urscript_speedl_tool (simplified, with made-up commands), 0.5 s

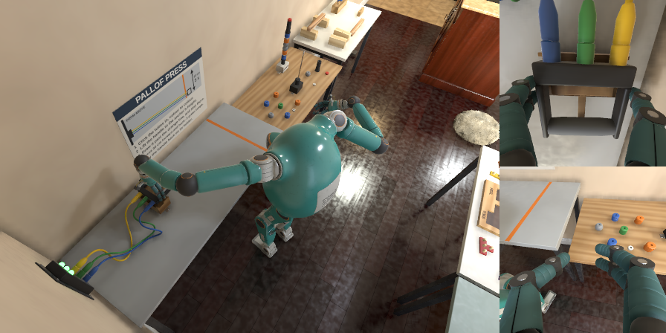R 473 1241 1338, -77 57 29, 36 0 93, 36, tips 0 -27 145, 12 25 146, -12 26 146. L -448 1295 753, -3 100 -5, -84 0 55, 126, tips 0 74 145, 12 -69 146, -12 -69 146. Base. Camera 1405, 4 81 58, 100 -4 0

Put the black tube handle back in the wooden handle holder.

right: speedl(in_tool([0.000, 0.000, 0.000, 0.00, 0.00, 0.00]), a=5)
right: rq_move(183)
right: set_thumb([0.000, 0.000, 0.000])
right: set_index([0.000, 0.000, 0.000])
right: set_middle([0.000, 0.000, 0.000])
left: speedl(in_tool([-0.004, 0.000, 0.025, 0.00, 0.00, 0.00]), a=5)
left: rq_move(29)
left: set_thumb([0.000, 0.000, 0.000])
left: set_index([0.000, 0.000, 0.000])
left: set_middle([0.000, 0.000, 0.000])
set_base([0.000, 0.000, 0.000])
